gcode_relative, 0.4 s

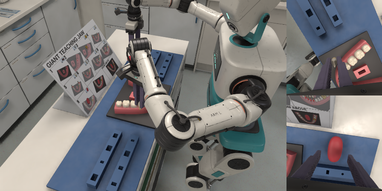R 539 -241 126, 0 -1 -100, -13 -99 1, 76. L 425 182 143, 0 1 -100, 88 -47 0, 16. Base. Camera 298 786 799, 13 -70 -70, -98 -19 0

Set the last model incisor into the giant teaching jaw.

T2 G91 G1 X-37.9 Y-84.2 Z-3.9 A0.3 B-0.2 C-7.7 S0.0
